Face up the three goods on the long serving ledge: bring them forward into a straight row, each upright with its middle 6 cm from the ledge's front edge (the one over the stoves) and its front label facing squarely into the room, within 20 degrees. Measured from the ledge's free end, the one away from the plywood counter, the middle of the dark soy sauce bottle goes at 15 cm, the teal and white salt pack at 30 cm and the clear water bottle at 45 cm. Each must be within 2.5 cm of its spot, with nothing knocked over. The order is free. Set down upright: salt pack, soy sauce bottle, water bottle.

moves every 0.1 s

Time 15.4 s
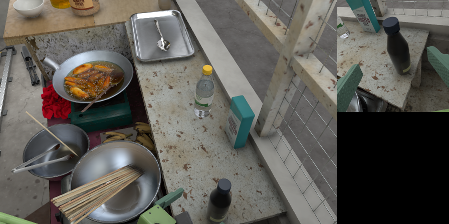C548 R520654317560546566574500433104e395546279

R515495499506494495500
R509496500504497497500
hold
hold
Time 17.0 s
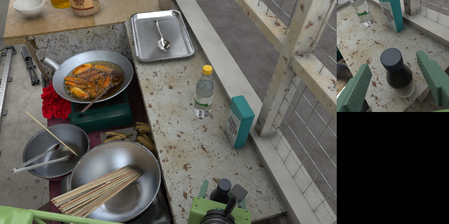C548 R533654329525553581596500471070e405590280

R504499513500498500460
R502500508500500500461
R501500504
R501499502
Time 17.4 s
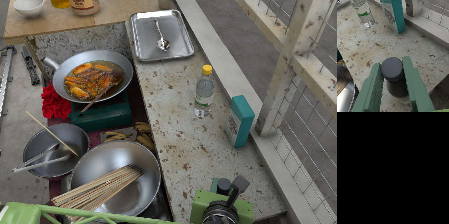C548 R534654333523553581596500473029e406596283

hold
hold
hold
hold
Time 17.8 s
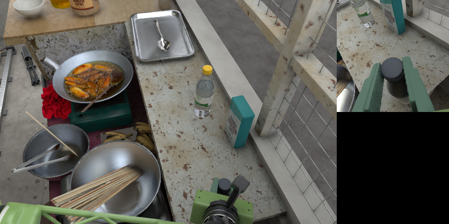C548 R534654333523553581596500473028e406596283

R500497500
R500494500
R500490501501503500500
R499488502501507500500
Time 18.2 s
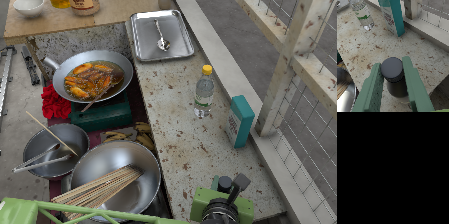C548 R534652333525553581596500471028e406592283

R498489503500511500500
R498493503499515500500
R498497504499518500500
R497498504500519501500
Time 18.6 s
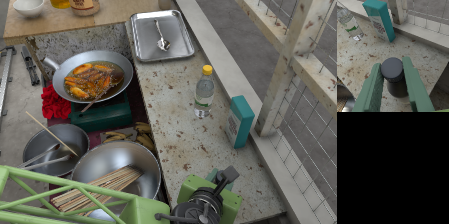C548 R533648335544552573586500449028e402568286

R497499503500519501500
R497500504500519500500
R497499504499519500500
R497499503499519501500
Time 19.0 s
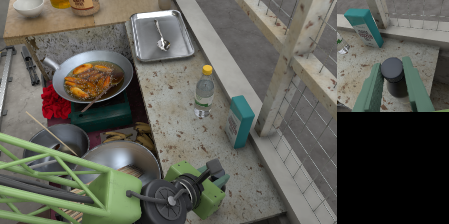C548 R532648337563553558568500426028e397552293

R497500503500518501500
R497500503500518500500
R497498503500516500500
R497499503500514500500
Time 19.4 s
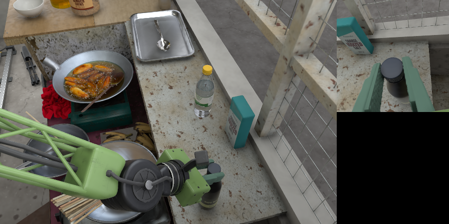C548 R531648338574553542550501413028e394544301

R498500502500513500500
R498500502500512500500
R498499502500511500500
R499499501500510500500
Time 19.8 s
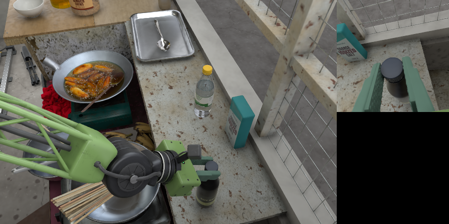C548 R530648339580553527532501405028e392541308

R498500502500509500500
R497500502500509500500
R498499501500509500500
R499499500500509500500
